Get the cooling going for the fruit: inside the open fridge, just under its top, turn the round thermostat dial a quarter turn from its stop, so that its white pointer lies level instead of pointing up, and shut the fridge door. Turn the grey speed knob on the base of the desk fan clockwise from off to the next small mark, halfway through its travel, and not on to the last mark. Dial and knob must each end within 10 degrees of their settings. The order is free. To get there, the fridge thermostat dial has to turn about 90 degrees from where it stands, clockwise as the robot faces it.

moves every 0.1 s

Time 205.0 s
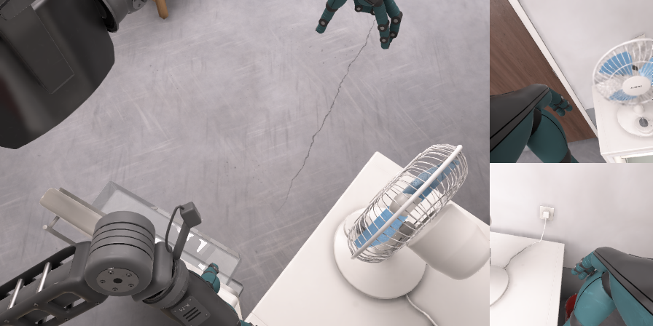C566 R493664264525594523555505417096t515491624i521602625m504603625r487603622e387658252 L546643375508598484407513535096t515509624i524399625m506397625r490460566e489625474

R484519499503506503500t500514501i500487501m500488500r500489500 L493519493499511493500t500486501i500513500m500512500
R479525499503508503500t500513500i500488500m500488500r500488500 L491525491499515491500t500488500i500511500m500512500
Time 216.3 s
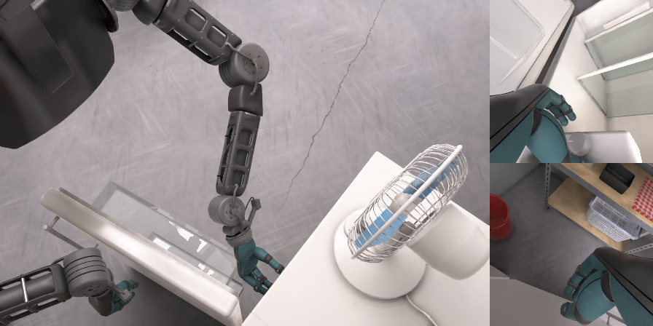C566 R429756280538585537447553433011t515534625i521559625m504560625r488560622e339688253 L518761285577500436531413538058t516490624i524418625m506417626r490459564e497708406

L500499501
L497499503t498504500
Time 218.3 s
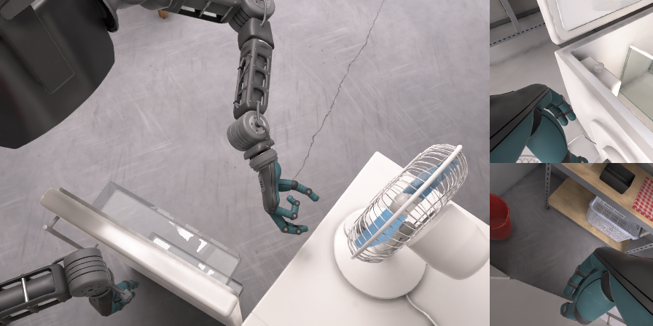C566 R429757280538585537447553433011t515534625i521559625m504560625r488560622e339688253 L535721318590528466539485591058t515490624i523417625m506417626r490460566e501701445

L534497500489493510500
L526498500492494508500
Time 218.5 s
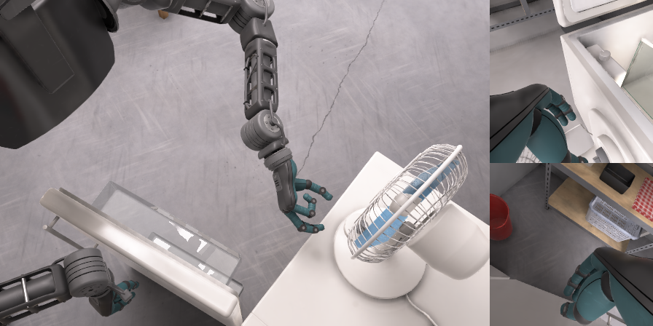C566 R429756280538585537447553433011t515534625i521559625m504560625r488560622e339688253 L542720318589532468535495594058t515490624i523417625m506417626r490460566e500702445

L514499500
L505500500
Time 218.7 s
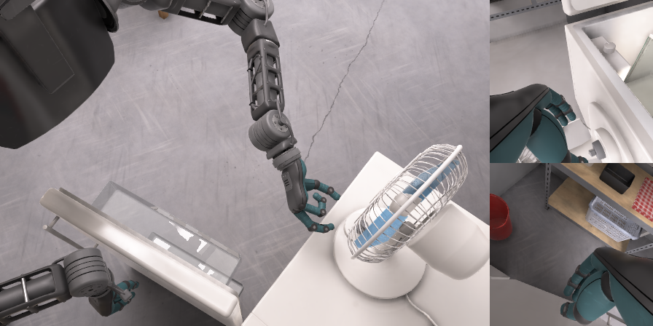C566 R429756280538585537447553433011t515534625i521559625m504560625r488560622e339688253 L545720318589534470533499595058t515490624i523418625m506417626r490460566e500702445

L500500500500500500500
hold
hold
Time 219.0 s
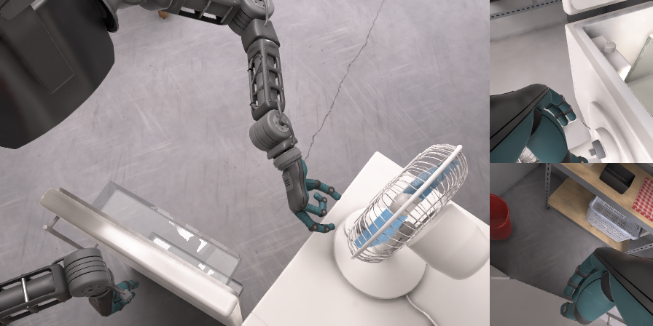C566 R429756280538585537447553433011t515534625i521559625m504560625r488560622e339688253 L545720318589534470532500595058t515490624i523417625m506417626r490460566e500702445

hold
L511505496t500499500m500501500
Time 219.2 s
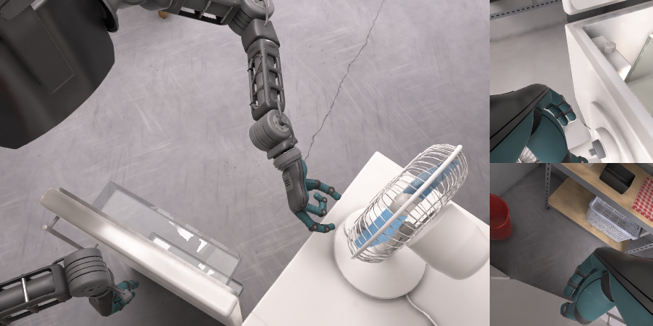C566 R429756280538585537447553433011t515534625i521559625m504560625r488560622e339688253 L546720318589534470532500595058t515490624i523417625m506417626r490460566e500702445

L523510493t500493500i500503500m500504499r500500499
L531513489t500497500i500502500m500502500r501500500
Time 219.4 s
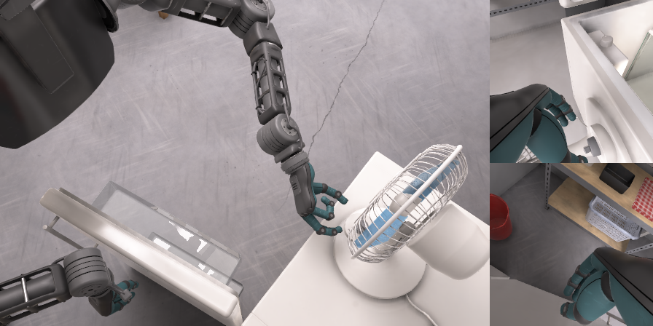C566 R429757280538585537447553433011t515534625i521559625m504560625r488560622e339688253 L551723316589534470532500595053t515487624i523419625m506419625r490460565e501703443

L533513489t500492499i500504499m500504499r500500499
L528512490t500501500i500501500m501500500r500500501
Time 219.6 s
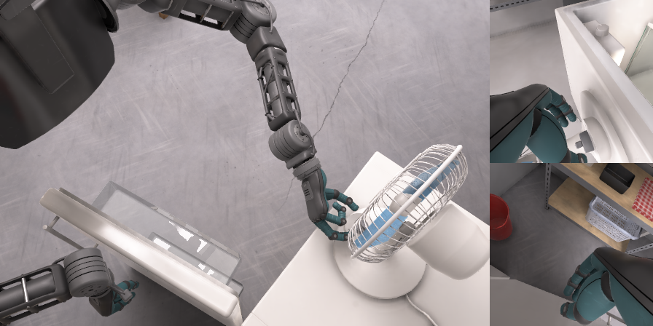C566 R429756280538585537447553433011t515534625i521559625m504560625r488560622e339688253 L558725314589534470532500595048t515484624i523421625m506421625r490460565e502702439

L522508493
L511505496
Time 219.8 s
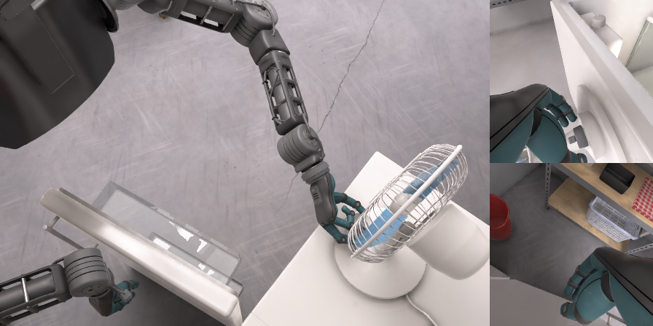C566 R429756280538585537447553433011t515534625i521559625m504560625r488560622e339688253 L562727313589534470532500595051t515486624i523420625m507420625r490460566e502702436

L504502499i500499500m500499500
hold
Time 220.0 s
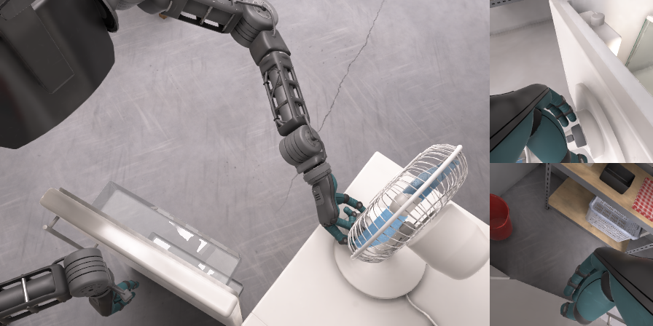C566 R429756280538585537447553433011t515534625i521559625m504560625r488560622e339688253 L562727313589534470532500595052t515486624i524420625m507420625r490460566e502702436

hold
hold
Lt505486500i498505500
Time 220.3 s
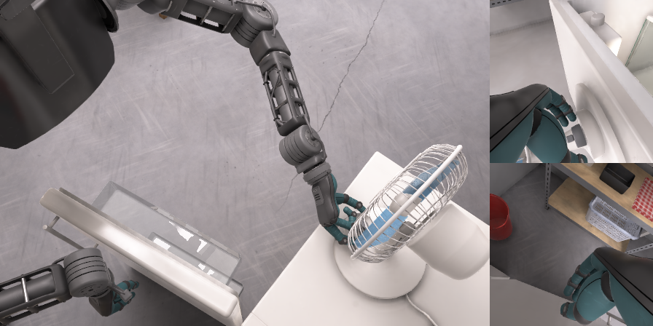C566 R429756280538585537447553433011t515534625i521559625m504560625r488560622e339688253 L562727313589534470532500595052t515486624i523420625m507419625r490460566e503702436

Lt504486501i500505501
Lt503485500i500510499
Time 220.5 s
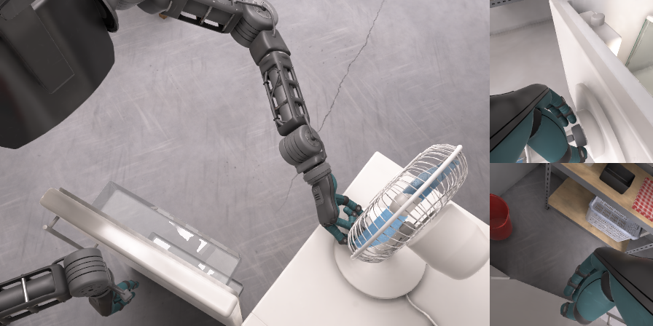C566 R429756280538585537447553433011t515534625i521559625m504560625r488560622e339688253 L562727313589534470532500595039t519475625i523424626m507419625r490460566e503702436

Lt502485498i500510498
Lt502482497i499510498
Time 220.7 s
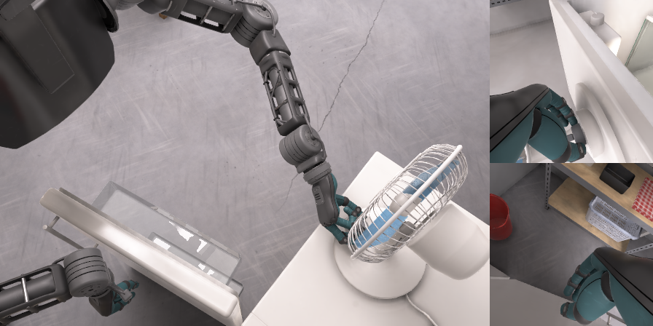C566 R429757280538585537447553433011t515534625i521559625m504560625r488560622e339688253 L563727313589534470532499595032t519471625i523430624m507419625r490460566e503702436

Lt502481495i499510497
Lt501481495
Lt501481495
hold
Lt503481495
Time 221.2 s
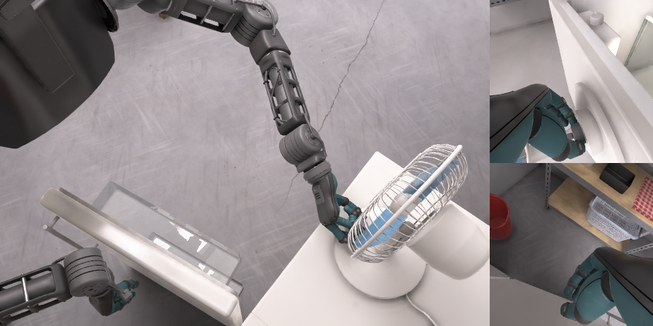C566 R429757280538585537447553433011t515534625i521559625m504560625r488560622e340688253 L563727313589534470532499595029t519469625i523430624m507419625r490460566e503702436

hold
hold
L499500498499506500500
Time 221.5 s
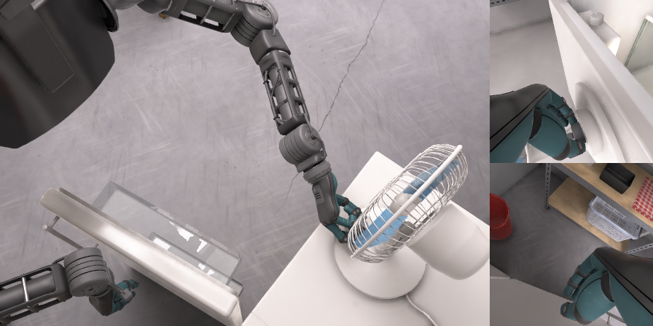C566 R429757280538585537447553433011t515534625i521559625m504560625r488560622e339688253 L563727313589534470532499595029t519469626i523429624m507419625r490460566e503702436

L499500498499512500500
L500500498499518500500
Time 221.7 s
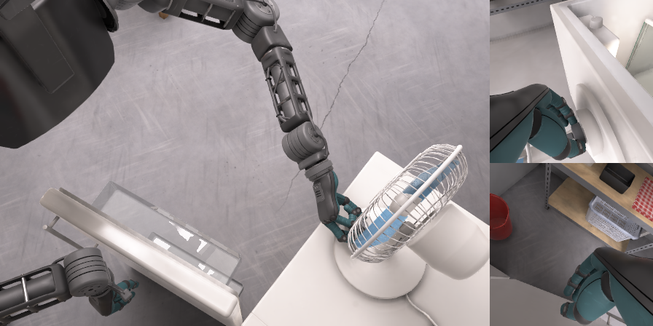C566 R429757280538585537447553433011t515534625i521559625m504560625r488560622e339688253 L562727313587534464539499592029t519469626i523430624m507419625r490460566e504699438

L500501497500520501500
L500501497499520501500
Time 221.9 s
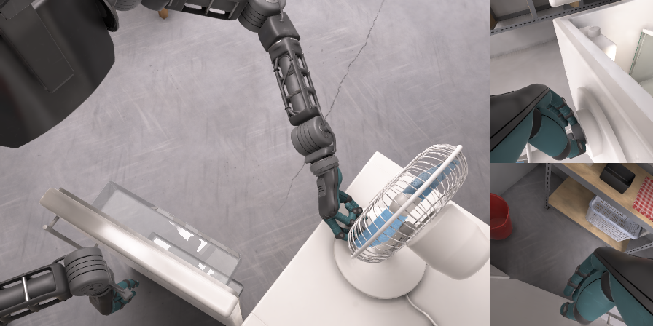C566 R429757280538585537447553434011t515534625i521559625m504560625r488560622e340688253 L563727314583534456547499588029t519469626i523430624m507419625r490460566e508689439

L501501497499518501500
L501501497499518501500
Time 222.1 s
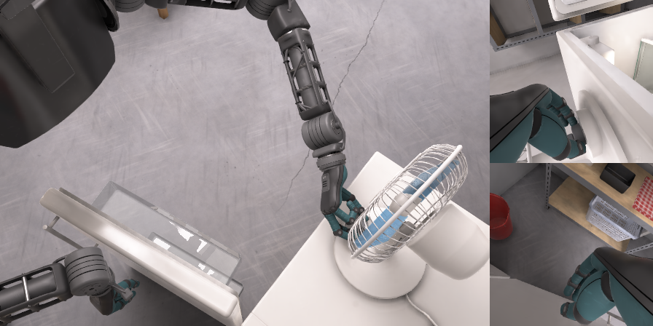C566 R430757280538585537447553434011t515534625i521559625m504560625r488560622e339688253 L563727314575534443560500580030t519470626i523431624m507419625r490460566e512679438

L501501497500519501500
L501501497500521500500
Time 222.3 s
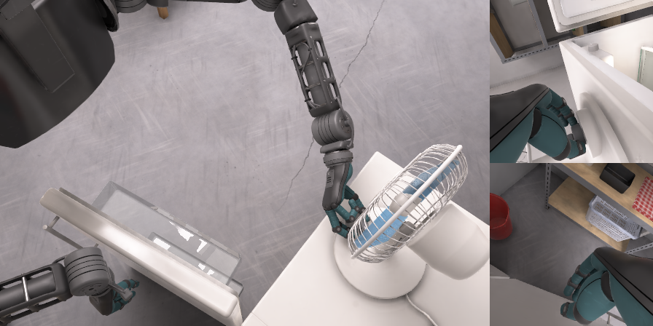C566 R429757280538585537447553434011t515534625i521559625m504560625r488560622e339688253 L563727314568534434570500572030t519470626i523431624m507419625r490460566e514671435

L501501497500521500500
L501501497500522501500
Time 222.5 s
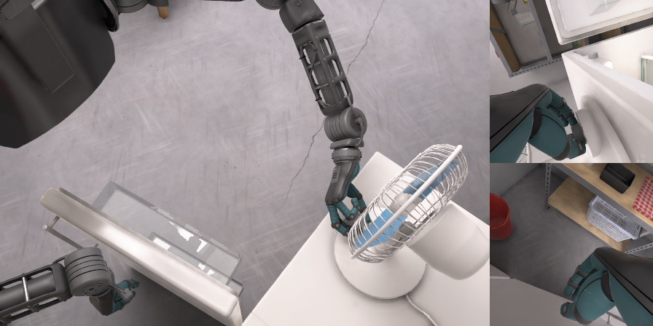C566 R429757280538585537447553434011t515534625i521559625m504560625r488560622e339688253 L564727314558534426579499561030t519470626i523431624m507419625r490460566e515667431

L501501496500522501500
L501502496500522501500
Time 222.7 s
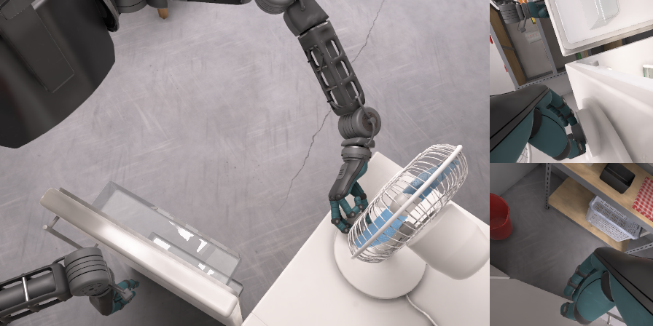C566 R429757280538585537447553434011t515534625i521559625m504560625r488560622e339688253 L564727314546534418587500549030t519470626i523431624m507419625r490460566e515666425

L501502495500521500500
L500502495500520500500
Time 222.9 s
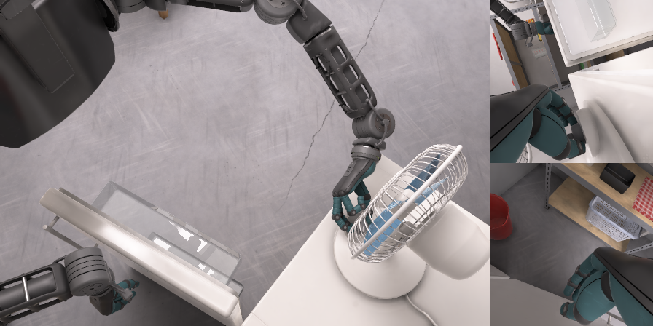C566 R429757280538585537447553433011t515534625i521559625m504560625r488560622e339688253 L565727314534534412593500536029t519469626i523431624m507419625r490460566e514668418

L500503495500518500500
L498503495500514501500
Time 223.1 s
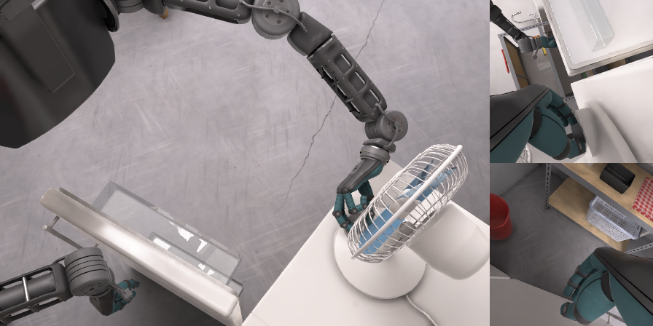C566 R430757280538585537447553433011t515534625i521559625m504560625r488560622e340688253 L565727314522534409597499524029t519469626i523430624m507419625r490460566e513672410

hold
hold
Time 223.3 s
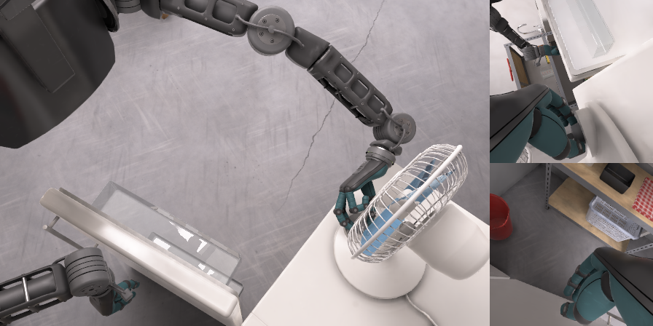C566 R430756280538585537447553433011t515534625i521559625m504560625r488560622e340688253 L565726314517535408598500518029t519469626i523431624m507419625r490460566e511676404

hold
hold
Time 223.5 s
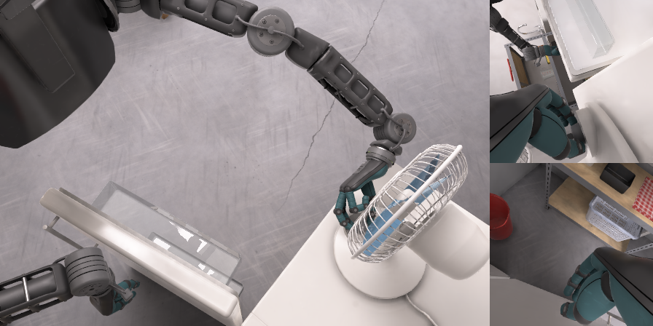C566 R430757280538585537447553433011t515534625i521559625m504560625r488560622e340688253 L565727314517535408598500518029t518469626i523430624m507419625r490460566e511676404

hold
R500497505 L496502495t503489497i500505499
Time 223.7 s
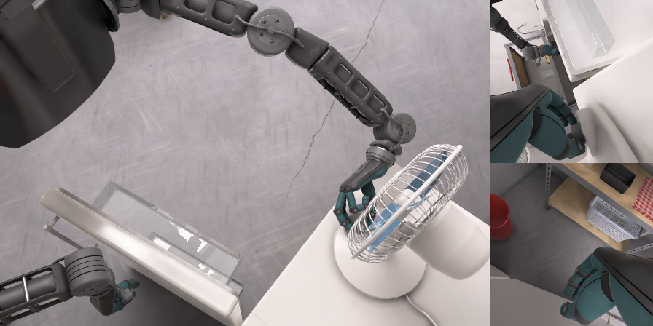C566 R430757280538585537447553433011t515534625i521559625m504560625r488560622e339688253 L565727314517535408598500518029t518469626i523430624m507419625r490460566e511676404

R502495511 Lt501498500i500501500
R505496514 L496501495t500502500i500498500m500498500
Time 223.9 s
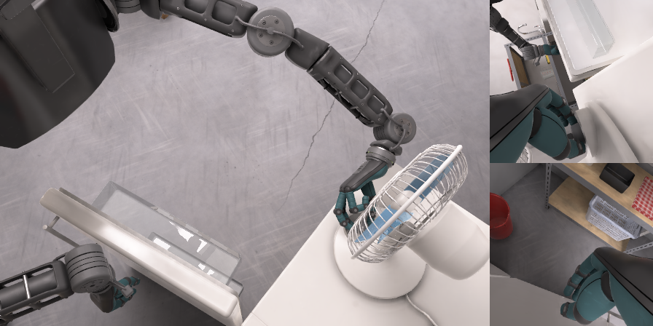C566 R430756283538585537447553434011t515534625i521559625m504560625r488560622e341689253 L565727314517535408598500518030t519470626i523430624m507419625r490460566e511676404

R506498513 L496499497t500503500i500496500m500496500
R509499517499499499500 L495494505t500509499i500491501m500492500
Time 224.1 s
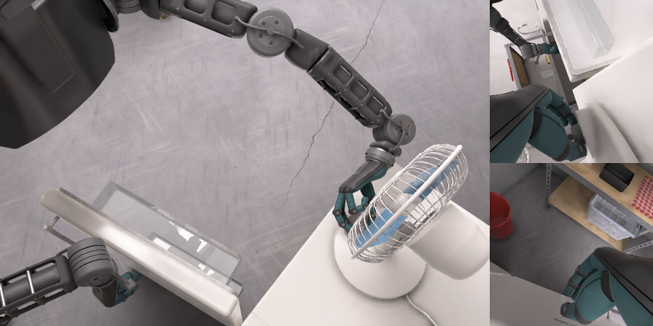C566 R431755285538585537447553433011t515534625i521559625m504560625r488560622e343691253 L564727313517535408598500518036t519474626i523429624m507418625r490460566e511676404

R511500523497497498500 L495487517t498527497i500479502m500481500
R514500531495494496500 L495480530t497530496i500482501m500484500
